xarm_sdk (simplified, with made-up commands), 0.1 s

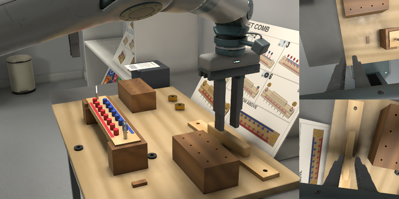R 717 -248 81, 0 0 -100, -100 -4 0, 30. L 463 203 184, 0 0 -100, -2 -100 0, 18. Camera 273 -921 441, 33 88 -35, 93 -37 -3
right.set_servo_cartesian([716.7, -248.1, 81.3, 179.9, -0.2, -87.8])
right.set_gripper_position(197)
left.set_servo_cartesian([462.6, 203.4, 183.6, -179.9, 0.0, -1.1])
left.set_gripper_position(117)

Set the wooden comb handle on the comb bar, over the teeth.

right.set_servo_cartesian([718.4, -250.1, 58.4, 179.9, -0.2, -87.3])
left.set_servo_cartesian([462.6, 203.5, 183.5, -179.9, 0.0, -1.1])
